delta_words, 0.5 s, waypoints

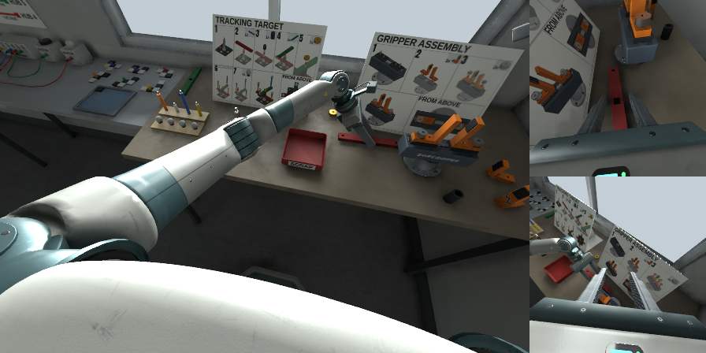R 522 174 449, -26 71 66, 93 0 36, 54. L 381 536 512, 69 71 -15, -20 -1 -98, 52. Base. Camera 561, 0 84 54, 100 0 0

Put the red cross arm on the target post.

L right 2 down 2 ccw 1 close 40 B500500500
